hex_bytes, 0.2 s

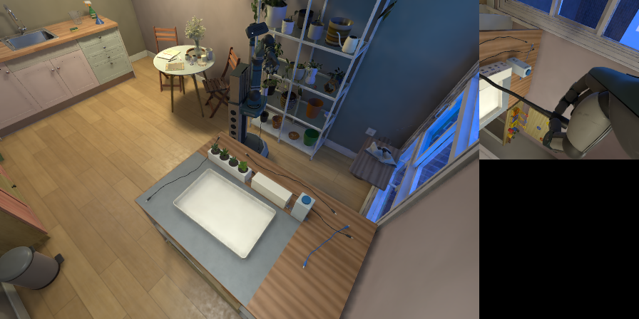R 197 724 1306, -49 43 -76, 86 13 -49, 4, tips 17 30 107, 19 54 108, 7 45 63. Base. Camera 2159, 1 77 63, 100 -2 0

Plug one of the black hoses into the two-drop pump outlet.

800800800800800800FFF8008008008008008008008008008128007EE
